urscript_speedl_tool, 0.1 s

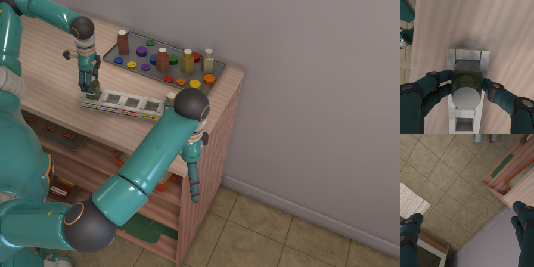R 28 797 555, 0 100 0, -33 0 95, 126, tips 0 -75 146, 12 74 147, -12 74 147. L -309 976 1040, 0 100 -1, 19 1 98, 37, tips 0 27 145, 12 -28 147, -12 -28 146. Base. Camera 1947, 6 76 65, 100 -8 0

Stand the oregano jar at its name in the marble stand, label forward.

speedl(in_tool([0.000, 0.000, 0.000, 0.00, 0.00, 0.00]), a=5) # right
rq_move(0) # right
set_thumb([0.000, 0.000, 0.000]) # right
set_index([0.000, 0.000, 0.000]) # right
set_middle([0.000, 0.000, 0.000]) # right
speedl(in_tool([0.002, -0.004, 0.022, 0.00, 0.00, 0.00]), a=5) # left
rq_move(209) # left
set_thumb([0.000, 0.000, 0.000]) # left
set_index([0.000, 0.000, 0.000]) # left
set_middle([0.000, 0.000, 0.000]) # left
set_base([0.000, 0.000, 0.00])
